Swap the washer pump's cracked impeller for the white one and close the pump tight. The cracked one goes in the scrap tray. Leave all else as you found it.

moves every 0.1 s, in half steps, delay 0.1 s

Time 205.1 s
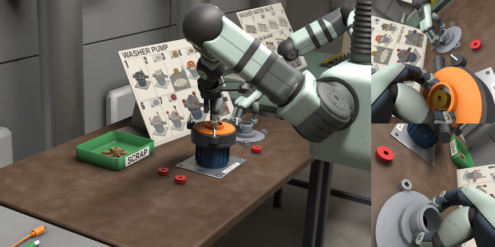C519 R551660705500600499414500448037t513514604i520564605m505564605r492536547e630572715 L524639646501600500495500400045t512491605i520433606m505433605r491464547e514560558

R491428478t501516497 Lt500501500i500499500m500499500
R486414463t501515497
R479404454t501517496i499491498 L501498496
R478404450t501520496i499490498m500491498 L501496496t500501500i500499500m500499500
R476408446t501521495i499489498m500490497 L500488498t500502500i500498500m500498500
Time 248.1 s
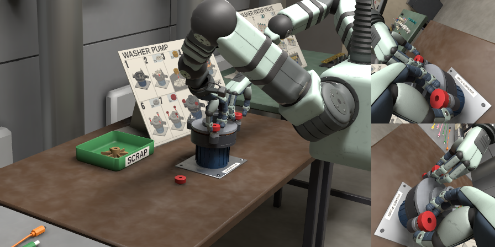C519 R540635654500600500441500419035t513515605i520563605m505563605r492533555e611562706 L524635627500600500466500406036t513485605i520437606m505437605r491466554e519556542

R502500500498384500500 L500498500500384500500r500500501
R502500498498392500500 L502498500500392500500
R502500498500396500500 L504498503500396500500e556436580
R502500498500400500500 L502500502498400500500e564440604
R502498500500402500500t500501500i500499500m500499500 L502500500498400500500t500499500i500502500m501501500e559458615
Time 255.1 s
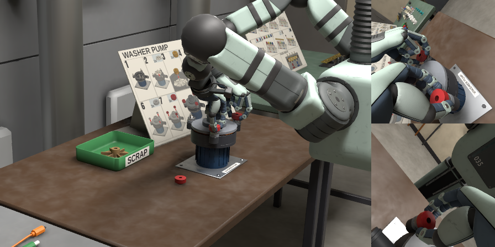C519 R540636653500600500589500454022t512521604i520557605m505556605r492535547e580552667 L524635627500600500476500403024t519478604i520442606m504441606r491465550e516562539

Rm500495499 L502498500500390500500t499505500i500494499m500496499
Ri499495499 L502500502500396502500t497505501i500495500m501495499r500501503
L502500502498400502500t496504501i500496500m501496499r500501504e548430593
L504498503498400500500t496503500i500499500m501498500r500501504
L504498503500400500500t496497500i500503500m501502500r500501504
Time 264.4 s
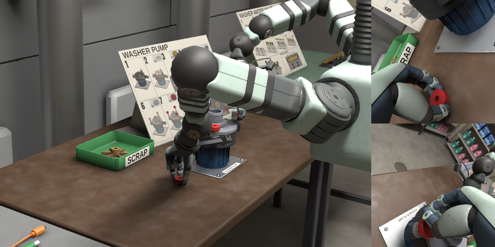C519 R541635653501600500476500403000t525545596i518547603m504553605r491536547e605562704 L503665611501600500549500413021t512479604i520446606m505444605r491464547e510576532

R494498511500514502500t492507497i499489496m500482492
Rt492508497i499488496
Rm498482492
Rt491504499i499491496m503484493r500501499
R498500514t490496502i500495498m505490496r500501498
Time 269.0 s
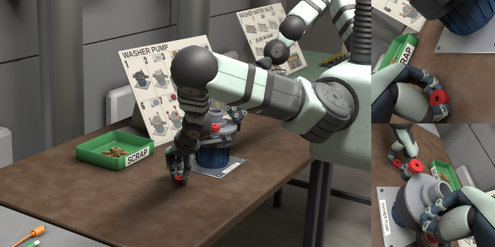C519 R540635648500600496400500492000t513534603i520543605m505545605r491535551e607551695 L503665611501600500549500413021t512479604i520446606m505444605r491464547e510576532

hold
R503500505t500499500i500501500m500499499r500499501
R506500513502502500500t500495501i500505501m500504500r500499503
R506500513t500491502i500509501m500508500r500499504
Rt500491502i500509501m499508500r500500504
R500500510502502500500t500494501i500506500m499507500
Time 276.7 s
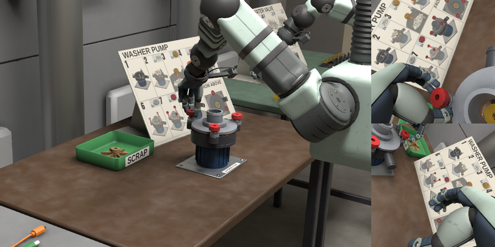C519 R565618701501600497400501502060t513503605i520576606m505576605r491534555e653580714 L509634654500600499558499419036t512485604i520436605m505437605r491467555e526550574

L502498500500388502500
L502498500500426502500t500496500i500504500m500504500
L502498500500478500500t500497500i500504500m500504500
L499500496500544498500t500497500i500504500m500499500
L499500494500594498500t500497500i500504500m500499500
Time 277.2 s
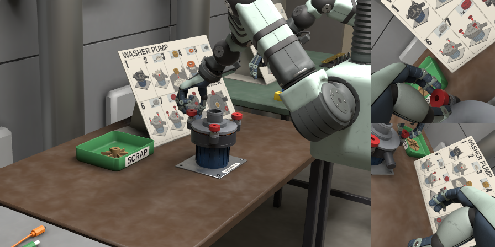C519 R565618702501600496400501502060t513503605i520576606m505576605r491534555e652579714 L509634655500600500585500448026t513480604i520442605m505441605r491467556e533548584

L499500494502616500500t500497500i500504500
L500500498502622500500t500499500i499501500m500502500e428538418
L502500500502622500500t500494499i499504499m500505499r500499498
L502500500502624500500t501489497i499508498m500507498r500500497
L502498498502624500500t501487497i499508498m500506498
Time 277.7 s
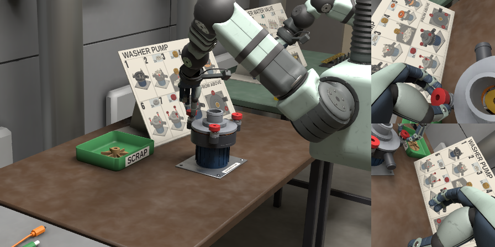C519 R564618701501600497400501502060t513503605i520576606m505576605r491534555e653580714 L509634655500600499495499400024t513479604i520443605m505442605r491466554e518556567

R502498498 L503498496502622498500t501486497i499508498m500506499r500500498
L503498496500620498500i499508498r500500498
L503498496500622500500r500500498
L503498496500622500500r500500498
L503500496500622500500
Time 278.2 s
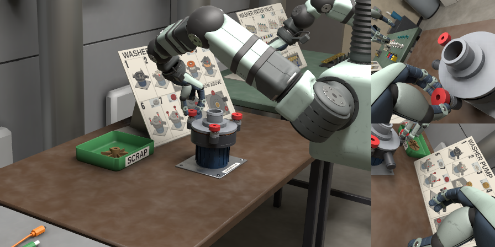C519 R565618702501600497400501502060t513503605i520576606m505576605r491534555e653580714 L509634655500600500409500460023t513478605i520443605m505443605r491466551e517566585

L503500496500622500500t500487496m500505498r500499498
L503498496500612500500t500490497i499506498m500504498
L503498494500570500500t500497499i500502499m500501499r500501500
L503498494498520500500t500501500i500499500m500499500r500501501
L501498494498454500500
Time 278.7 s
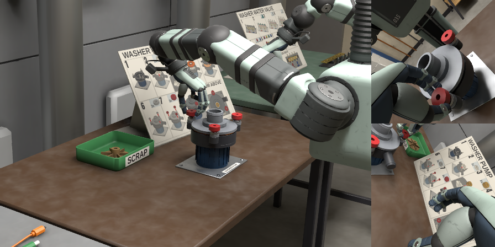C519 R565618702501600496400501502060t513503605i520576606m505576605r491534555e653580714 L509634655500600500405500533024t513480604i520442605m505443605r491467550e523578602

L501498496500404500500t500501500i500499500m500499500
L501498494500382500500i500499500m500498500
L503498494500376500500t501502500i500497500m500497500
L502498498500376500500t500504500i500495500m500495500r500500502e480454398
L502498498500376500500r500500503
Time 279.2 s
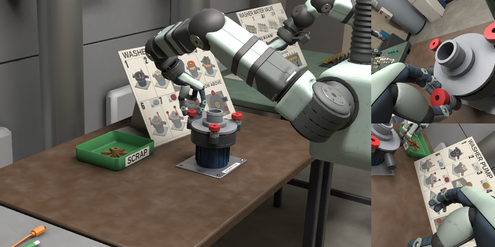C519 R565618701501600497400501502060t513503605i520576606m505576605r491534555e653580714 L509634655500600500421500438030t513482604i520439605m505439605r491467550e516564579

L501498496500378500500r500500504
L500498498500380500500r500500503
L500498498500378502500r500500502
L502498498500378502500e531464507
L502498500500378502500r500500501
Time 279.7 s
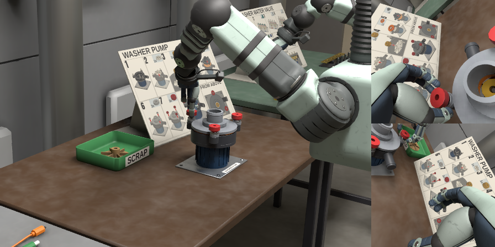C519 R565618701501600497400501502060t513503605i520576606m505576605r491534555e653580714 L509634655500600499520499402035t513484604i520437605m505436605r491467555e520554568

L500498500500378502500
L500498500500376502500
L500498500500378502500t500498500i500502500m500501500
L500498500500378502500t500495500i500505500m500505500
L502498500500384502500
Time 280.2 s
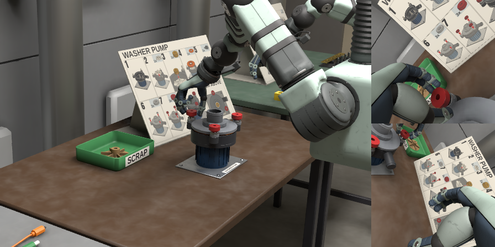C519 R565618702501600497400501502060t513503605i520576606m505576605r491534555e653580714 L509633655500600500596500474032t513483604i520438605m505438605r491467555e538549592

L504500499500424500500t500496500i500505500m500505500
L504502499500470500500t500501500i500505500m500505500
L501500496i500505500m501500500
Li500503500m500499500
L503500496500508500500t500494499i499502499m500502499
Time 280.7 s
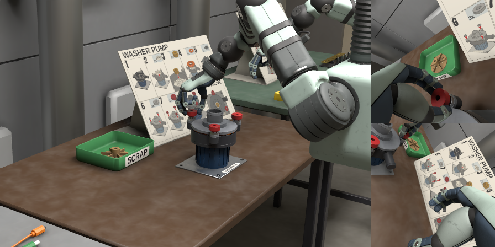C519 R564618701501600497400501502060t513503605i520576606m505576605r491534555e652579714 L509634655500600500600500507027t513482604i521444606m506441605r491467555e544553601

L503500496500550498500t501489498i499504499m500505499r500500498e468486458
L501500496500596498500t501484497i499507498m500508498
L501500494500618498500t500489497i499506498m500506498r500500497
L501500494502622498500t500492498m500504498
L501500496502622498500t499491497m500505498r500500498e420522394
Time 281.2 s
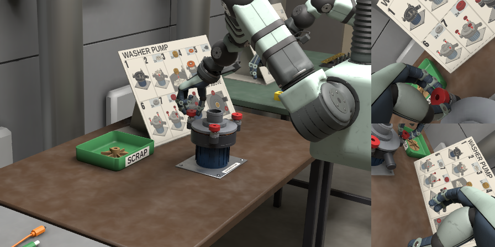C519 R565618701501600497400501502060t513503605i520576606m505576605r491534555e653579714 L509634655500600499575499434022t514478604i520443605m505442605r491467553e530549580

L501500496502622498500t499490497i499507498m500506498r500500498
L501498496502622500500t500488497m500507498r500500498
L500498498502622500500r500500498
L500498498502624498500r500499498
L500498498502624498500r500499498
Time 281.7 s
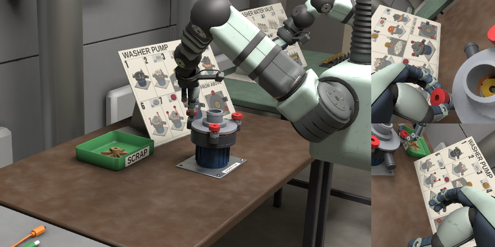C519 R565618701501600497400501502060t513503605i520576606m505576605r491534555e653580714 L509634655500600499475499403022t513478604i520444605m506443605r491466550e517558568

L500498498502624500500
L501498496502622500500
L501500496500622500500r500499499
L500500498500622500500
L503498496500624500500
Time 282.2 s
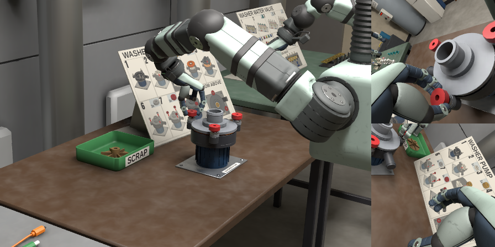C519 R565618702501600497400501502060t513503605i520576606m505576605r491534555e653580714 L509634655500600500405500469022t513478604i520444605m506443605r491465548e517566584

L503498496500616500500t499491498i499505499m499505498
L503498496498574500500t500497500i500502500m500502500
L503498496498520500500t500501500i500499500m500499500
L503500496500454500500
L503500494500404500500t499500500i500499500m500499500
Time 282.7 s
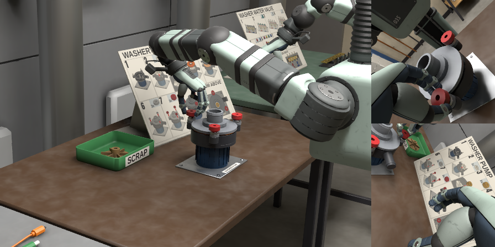C519 R565618702501600497400501502060t513503605i520576606m505576605r491534555e653579714 L509634655500600500402500521025t514480604i520443605m505442605r491465548e521576600

L501498494500380500500t500500499i500499500m500498500
L501498496500378500500t500503500i500497500m500497500
L502496500500376500500t500504500i500495500m500496500e480454398
L502498500500376500500i500496500r500501501
L501498496498378502500m500498500r500501504
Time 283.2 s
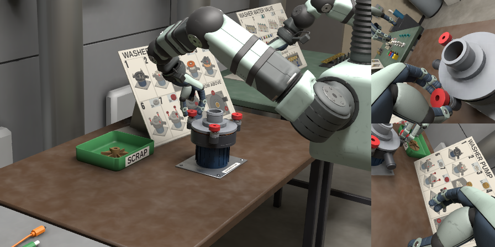C519 R565618702501600496400501502060t513503605i520576606m505576605r491534555e653580714 L509634655501600500429500430032t513483604i520439605m505438605r491465548e516564579

L500498498500380502500i500499500r500501505e507470444
L500498500500378502500r500501505
L500498500500376500500r500500504
L500498500500378502500
L502498500500378502500r500500502
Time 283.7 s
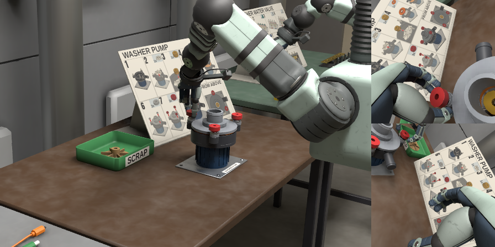C519 R565618701501600497400501502060t513503605i520576606m505576605r491534555e653580714 L509634654501600499541499409035t513484604i520438605m505437605r491466554e522553570

L502498500500378502500i500499500
L500498500498376502500t500498500i500501500m500502500
L500500500498378502500t500495500i500505500m500505500e572518619
L502500500500386502500i500505500
L502500498500426500500t500496500i500505500m500505500
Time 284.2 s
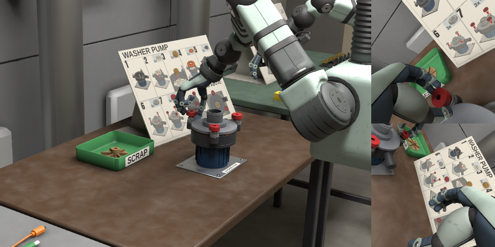C519 R565618702501600497400501502060t513503605i520576606m505576605r491534555e652580714 L509634655500600500600500494027t513481604i520441605m505441605r491466555e540552597

L502500498500480500500t500496500i500505500m500505500
L501500496500544500500i499500500m500501500
L501500494500594500500i499501500m500502499
L503500494500618498500t500492498i499503499m500504498r500500498
L501500496502622498500t499487496i499507498m500507497e419502388
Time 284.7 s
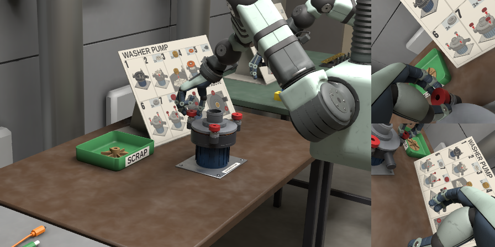C519 R565618701501600497400501502060t513503605i520576606m505576605r491534555e652579714 L509634655500600499588499453024t514479605i520442605m505442605r491466555e534549586

L500500498502624498500i499508498r500500497
L502500498502624498500t499487497i499509498m499508498
L502498498502624498500r500500498
L502498498504624499500i499508498r500500498
L500498498504626501500r500500498
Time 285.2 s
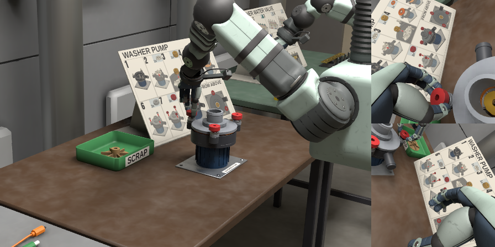C519 R564618702501600497400501502060t513503605i520576606m505576605r491534555e653580714 L509634655501600499497499400022t513478604i520444605m504443605r491466552e518557567

L501498496502624500500
L500498498502622500500t500486496i500506498r500499498
L500500498502622498500
L501500496502624498500
L503498496500622500500r500499498
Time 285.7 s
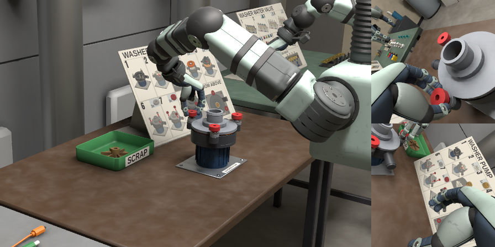C519 R565618702501600497400501502060t513503605i520576606m505576605r491534555e653580714 L509634655500600500414500450022t513478604i520444605m504443606r491465549e516564579

L503498496500622500500
L503498496500614500500t499490497i499505499m501505498
L505498497500574500500t500497499i500501499m500502499r500500501
L505498497500520500500t500501500i500499500m500499500
L503498494500454500500r500501501
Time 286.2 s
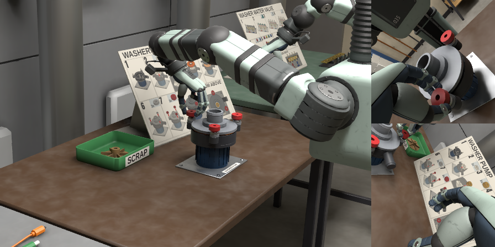C519 R565618702501600496400501502060t513503605i520576606m505576605r491534555e653580714 L509634655501600500406500533024t514480604i521443605m505443606r491465548e523578602

L503498494498404502500t499500500i500499500m500499500
L501498496498380500500i500498500m500498500
L500498498500376500500t500502500i500496500m500497500
L502498498500378500500t501505500i500495501m500494500r500500502e478458397
L502498498500378500500m500496500r500501504
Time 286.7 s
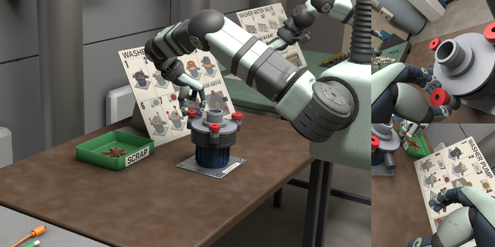C519 R565618701501600497400501502060t513503605i520576606m505576605r491534555e653580714 L509634655501600500421500439030t513482605i521439605m505439606r491465549e516564579

L501498496500378502500t500503500i499498500r500501505
L500498498500378502500r500500504
L502498498500376502500r500500503e517468472
L500498498500378500500i500499500
L500498500500378500500m501500500
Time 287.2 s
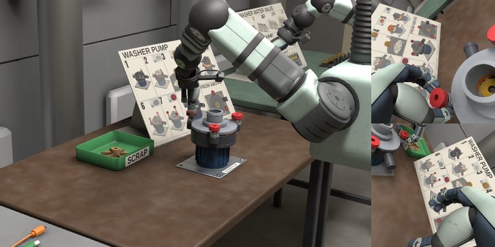C519 R565618701501600497400501502060t513503605i520576606m505576605r491534555e653580714 L509634654501600499520499402035t513485605i520437605m505437606r491466555e519556567

L500500500500378502500
L502498500498378502500
L500498502498376502500t500498500i500501500m500503500
L500498502500376502500t500495500i500505500m500506500
L502500500500384502500t500495500
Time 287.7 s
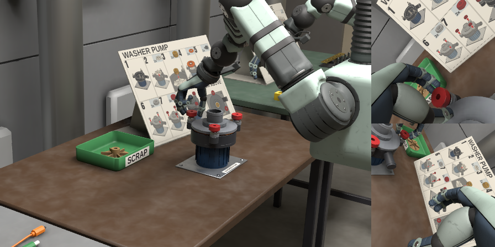C519 R565618702501600497400501502060t513503605i520576606m505576605r491534555e653580714 L509634655501600500597499474032t513483605i520438605m506439606r491466555e537550592

L502500498500426502500t500495500i500505500m500506500
Lt500495500i500505500
Lt500496500i500505500m500502499
L503500494t500499500i500501500m500503499
L505500497500508500500t500493498i499502499m499505498
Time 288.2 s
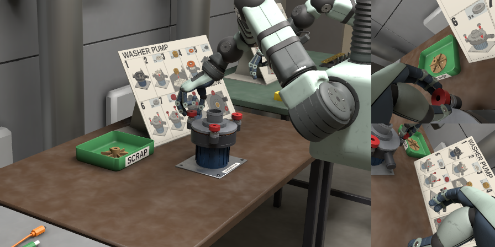C519 R564618701501600497400501502060t513503605i520576606m505576605r491534555e652579714 L509634655500600500600500507025t513480605i520443606m506442606r491466555e542553601

L503502496498548498500t500488496i499505498m499508497r500500498e468488458
L503502496500594498500t500486496i499508498m499509497
L503500494502618498500m500509497r500500497
L503500494502622498500
L503500496502622498500r500500498
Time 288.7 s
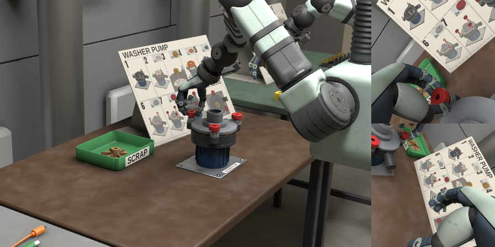C519 R564618701501600497400501502060t513503605i520576606m505576605r491534555e652579714 L509634655500600499582500443022t514477604i521442605m505443605r491466553e533549586

L503500496502622498500r500500498e427540409
L503498496502624498500
L503500496502624498500r500500498
L503500496502622498500
L503500496500622500500t500488497r500499498
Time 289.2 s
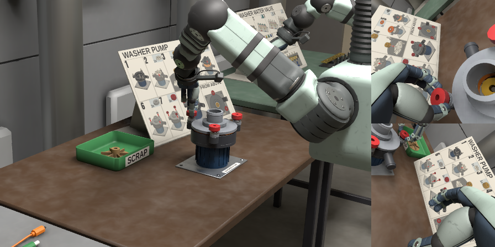C519 R564618701501600497400501502060t513503605i520576606m505576605r491534555e653580714 L509634655501600500475500403022t513478604i520443605m505442606r491466550e516559567

L503500496502624500500
L501500496502622498500
L501500496500624498500
L503500496500624500500r500499499
L503500496500622500500
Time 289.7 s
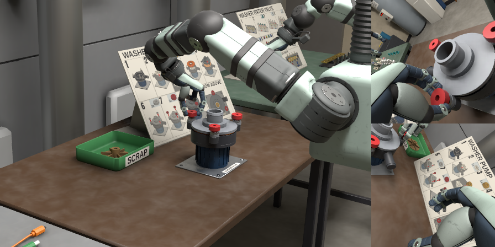C519 R565618702501600497400501502060t513503605i520576606m505576605r491534555e653580714 L509634655500600500402500481022t513478604i520444605m505443605r491465548e518570590

L503498494500614500500t500490497i499504498m500506498
L503498494500572500500t500497499i500501499m500502499
L503498494500518500500t499500500i500499500m500499500r500501501
L503498494500454500500t499500500
L501498496500406500500t499500500i500499500m500498500
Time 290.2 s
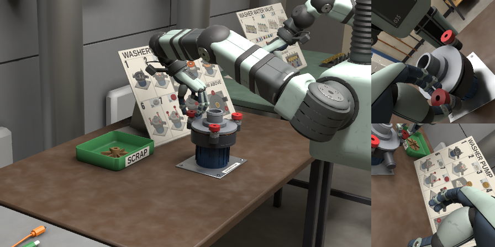C519 R565618702501600497400501502060t513503605i520576606m505576605r491534555e653580714 L509634655500600500402500521026t513481605i520443605m505443605r491465548e522576599

L501500496498382500500t500500499i500499500
L501500496498376500500t501502500i500497500m500496500
L503498496500374500500t501504500i500495500m500495500r500500502e475456393
L502496498500376502500r500501504
L501496496498376502500t500502500i500497500r500501505
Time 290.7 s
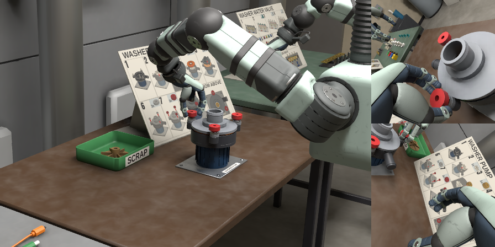C519 R565618701501600497400501502060t513503605i520576606m505576605r491534555e653580714 L509635655500600499437500423033t513484604i520439605m505437605r491466550e515563574

L500498498500378500500m501499500r500501505
L500498498500378500500r500500503e515472472
L502498500500380502500r500500502
L500498500500378502500
L500498500498376502500
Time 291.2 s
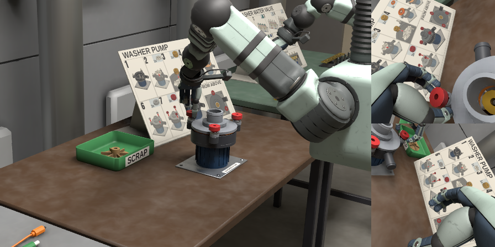C519 R565618701501600497400501502060t513503605i520576606m505576605r491534555e653580714 L509635654501600499541499409035t513484604i520438605m506437605r491466555e521554570

L500498500498376502500
L502498502500378502500t500499500i499501500m500502499e572494617
L500500500500378502500t500495500i499504500m500506499
L500500498498386502500m500505500
L502500498498426502500i500504500m500504500
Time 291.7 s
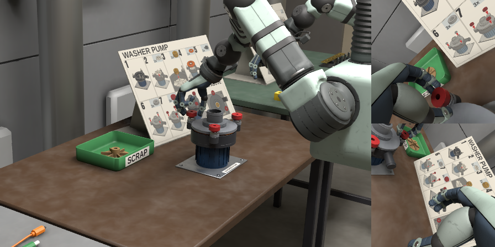C519 R565618702501600497400501502060t513503605i520576606m505576605r491534555e652579714 L509634655501600500600499494028t513481604i520440605m506441605r491466555e539552597

L504500499500478500500t500496500i500504500m500504500
L501500496500544500500m499500500
L501500494500594498500t500499500i500500501m500501500
L501500494502618498500t500493498i500502499m500503499r500500499e426486391
L502500498502622498500t500489497i499506498m500506498r500500497
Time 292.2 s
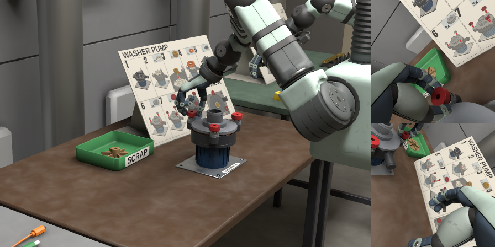C519 R565618701501600497400501502060t513503605i520576606m505576605r491534555e652579714 L509634654500600499588499452025t513478604i520441606m505442605r491466555e532550586

L504500501502622498500t501488497m500506498
L504498501502624498500t501488497i499508498m500507498
L504498499502624498500r500500498
L504498499504624501500r500500498
L504498499504626501500r500500498
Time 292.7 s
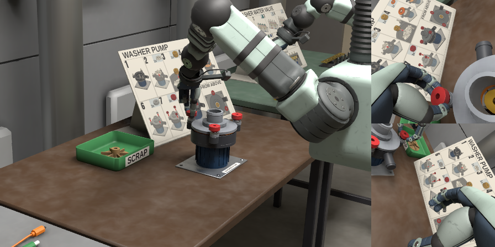C519 R564618701501600497400501502060t513503605i520576606m505576605r491534555e653580714 L508635655500600499497499400022t512477604i519442605m505443605r491466551e517558566

L505498497502624500500
L505498497500624500500t503488497r500499498
L505498497500622498500
L505498495500622498500
L505498495500624500500r500499498
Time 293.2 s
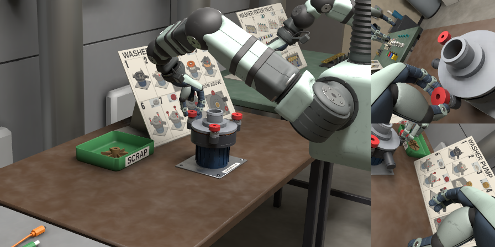C519 R564618702501600496400501502060t513503605i520576606m505576605r491534555e653580714 L509635655500600500414500449022t512477604i519442605m505443605r491466549e516565579

L505498495500624500500
L505498493500614500500t503491498i500505499m500505498
L505498493500572500500t501497500i500501500m500501500r500500501
L503498492498520500500t499500500i500499500m500499500r500501501
L501498492498454500500t499500500
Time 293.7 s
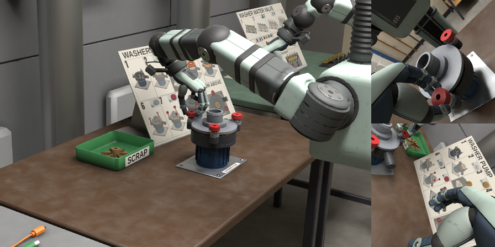C519 R565618702501600496400501502060t513503605i520576606m505576605r491534555e653580714 L509635655501600500406501534024t512479604i520442605m505444605r491465548e523578602

L501500494498404502500i500498500m500498500
L503498496498380502500t501500500i500498500m500498500
L502498498498374502500t502501499i500496500m500497500
L502498500500374502500t501503500m500496500e474460395
L502498500500372500500i500498500
